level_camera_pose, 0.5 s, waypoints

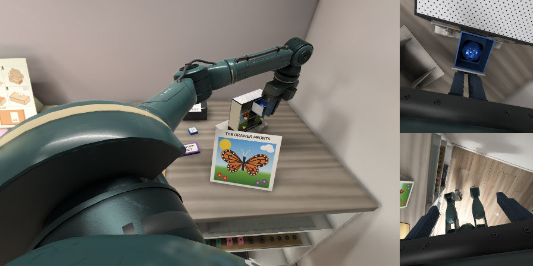R 370 153 32, 0 100 0, 55 0 -84, 110. L 253 345 525, -6 99 10, 83 -1 55, 10. Base. Head 57 40. Camera 504, 0 65 76, 100 0 0
R593538258500600500555500416110 L563586381494599510583499555010 B500500500 E500500

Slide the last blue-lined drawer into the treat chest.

L561586384493599509583501555000
